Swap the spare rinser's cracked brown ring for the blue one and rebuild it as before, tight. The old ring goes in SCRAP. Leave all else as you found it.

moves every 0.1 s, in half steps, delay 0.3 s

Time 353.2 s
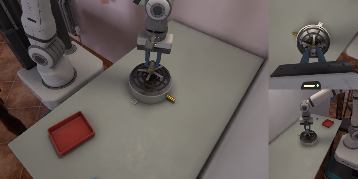C552 R518616374500600500401500513026e434522394

R500490500498396501500
R500492500500402500500
R500498500501432502500
R498500501500466500500
R498500501500488500500
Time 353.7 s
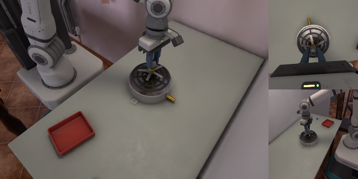C552 R518615374500600500434500425026e434522394

hold
hold
hold
hold
hold
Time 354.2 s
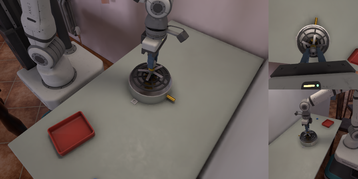C552 R518615374500600500454500411026e433522394

hold
R500500500
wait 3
R500484500500502500500
R504470502500508500500
R523474509500528500500
R543488518500552500500
R557506525500580500500
R560516526500598500500
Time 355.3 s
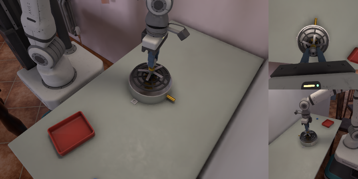C552 R518612374500600500451500413026e433522394

R557524525501606497500
R552530521501608497500
R545532521499608498500
R543534518500608500500
R540538517502608499500
